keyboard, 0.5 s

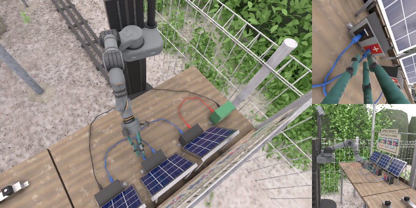R -37 1037 237, 33 63 -70, 52 -74 -42, 27. Base. Camera 1093, 4 88 47, 100 -4 0

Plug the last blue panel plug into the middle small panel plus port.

> a19 r54 w43 i13 e12 z43
